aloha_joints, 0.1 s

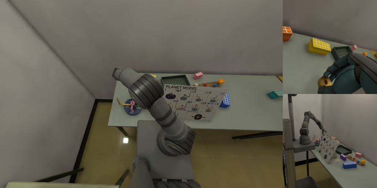R joints -59 37 -21 93 -29 59 113, 458 224 155, 1 1 -100, 58 -81 0, 19, tips 12 20 105, 18 52 106, 3 52 105. Torso joints 576. Base. Camera 7 161 752, 52 1 -86, 2 -100 0
[-1.025, 0.646, -0.361, 1.629, -0.504, 1.022, 1.968, 0.24, 0.012, 0.020, 0.105, 0.018, 0.052, 0.106, 0.003, 0.052, 0.105, 0.576, 0.000, 0.000, 0.000]

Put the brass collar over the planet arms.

[-1.159, 0.488, -0.356, 1.824, -0.550, 1.048, 2.061, 0.06, 0.014, 0.036, 0.101, 0.017, 0.041, 0.102, 0.003, 0.049, 0.104, 0.576, 0.000, 0.000, 0.000]
